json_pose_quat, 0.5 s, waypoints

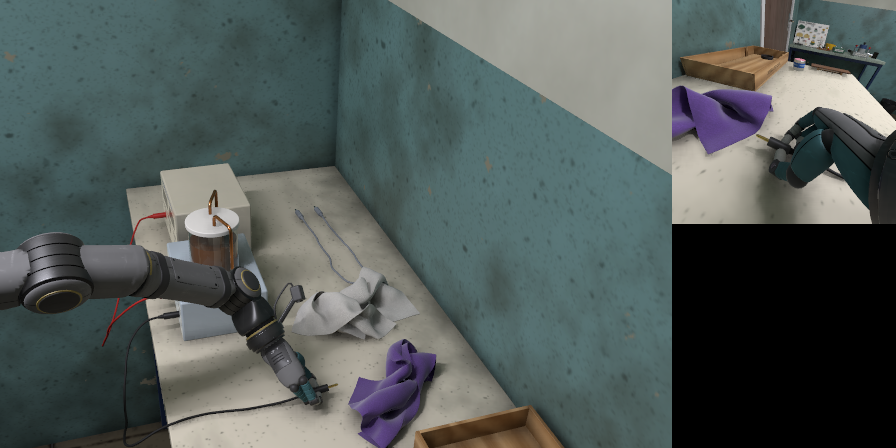R 683 16 9, 58 -8 -81, -12 -99 1, 1, tips 15 29 89, 15 48 91, 5 37 53. Base. Camera 406 -818 836, 29 82 -50, 95 -31 4
{"arm": {"position": [0.683, 0.016, 0.009], "rotation": [0.021, 0.950, -0.058, 0.307], "gripper": 0.001, "thumb": [0.015, 0.029, 0.089], "index": [0.015, 0.048, 0.091], "middle": [0.005, 0.037, 0.053]}, "base": [0.000, 0.000, 0.000]}

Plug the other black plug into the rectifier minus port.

{"arm": {"position": [0.610, 0.056, 0.066], "rotation": [0.022, 0.950, -0.057, 0.307], "gripper": 0.000, "thumb": [0.015, 0.033, 0.088], "index": [0.016, 0.042, 0.089]}}
